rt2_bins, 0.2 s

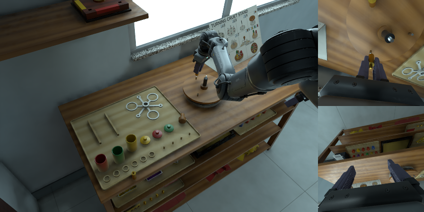R 288 -159 144, 40 14 -91, -34 94 0, 94. L 625 198 119, 14 10 -99, -59 81 0, 17. Base. Camera -324 625 923, 67 -15 -73, -22 -98 0

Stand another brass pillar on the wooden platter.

0 128 128 128 128 128 128 0 133 126 125 128 128 125 255 128 128 128
